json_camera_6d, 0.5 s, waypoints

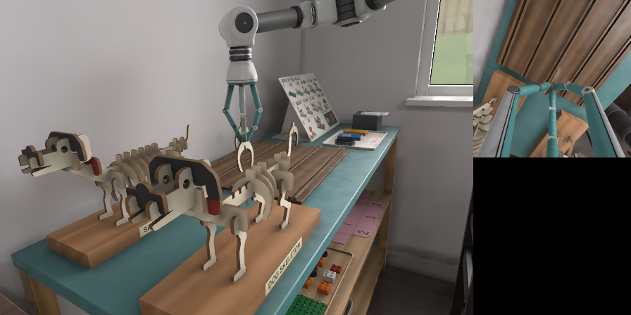R 20 -56 876, 5 96 29, 85 11 -51, 3, tips 0 -9 201, 6 4 200, -5 4 200. Base. Camera 342, -5 -96 -29
{"arm": {"position": [0.020, -0.056, 0.876], "rotation": [0.522, -0.270, 0.809, 0.852, 0.113, -0.511], "gripper": 0.003, "thumb": [0.000, -0.009, 0.201], "index": [0.006, 0.004, 0.200], "middle": [-0.005, 0.004, 0.200]}, "base": [0.000, 0.000, 0.000]}

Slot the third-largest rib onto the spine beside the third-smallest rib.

{"arm": {"position": [0.019, -0.077, 0.863], "rotation": [0.514, -0.272, 0.813, 0.856, 0.107, -0.506], "gripper": 0.003, "thumb": [0.000, 0.008, 0.195], "index": [0.000, -0.008, 0.195], "middle": [0.001, -0.009, 0.195]}, "base": [0.000, 0.000, 0.000]}
